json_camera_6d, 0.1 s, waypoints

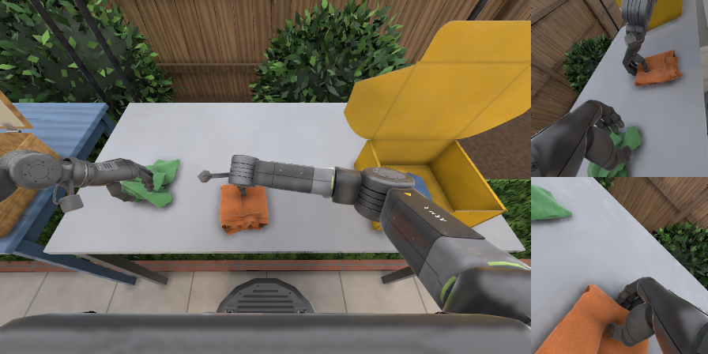R -75 38 717, 1 66 76, -11 -75 65, 31, tips 15 23 124, 21 68 126, 4 68 125, -13 69 122, -28 71 109. L -349 43 586, 0 56 83, -70 58 -40, 33, tips 15 -23 124, 21 -71 125, 4 -71 125, -12 -72 121, -28 -74 109. Base. Head 0 54. Camera 630, 0 -57 -82
{"right": {"position": [-0.075, 0.038, 0.717], "rotation": [-0.994, 0.087, -0.064, -0.107, -0.750, 0.652], "gripper": 0.031, "thumb": [0.015, 0.023, 0.124], "index": [0.021, 0.068, 0.126], "middle": [0.004, 0.068, 0.125], "ring": [-0.013, 0.069, 0.122], "little": [-0.028, 0.071, 0.109]}, "left": {"position": [-0.349, 0.043, 0.586], "rotation": [0.709, 0.583, -0.397, -0.705, 0.584, -0.402], "gripper": 0.033, "thumb": [0.015, -0.023, 0.124], "index": [0.021, -0.071, 0.125], "middle": [0.004, -0.071, 0.125], "ring": [-0.012, -0.072, 0.121], "little": [-0.028, -0.074, 0.109]}, "base": [0.000, 0.000, 0.000], "head": [0.001, 0.949]}

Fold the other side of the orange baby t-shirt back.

{"right": {"position": [-0.075, 0.042, 0.716], "rotation": [-0.994, 0.087, -0.063, -0.107, -0.755, 0.647], "gripper": 0.017, "thumb": [0.015, 0.029, 0.125], "index": [0.021, 0.059, 0.126], "middle": [0.004, 0.061, 0.125], "ring": [-0.013, 0.059, 0.122], "little": [-0.028, 0.063, 0.109]}, "left": {"position": [-0.349, 0.042, 0.586], "rotation": [0.713, 0.578, -0.398, -0.702, 0.587, -0.404], "gripper": 0.034, "thumb": [0.015, -0.023, 0.124], "index": [0.021, -0.071, 0.125], "middle": [0.004, -0.071, 0.125], "ring": [-0.012, -0.072, 0.121], "little": [-0.027, -0.074, 0.109]}, "base": [0.000, 0.000, 0.000], "head": [0.002, 0.948]}
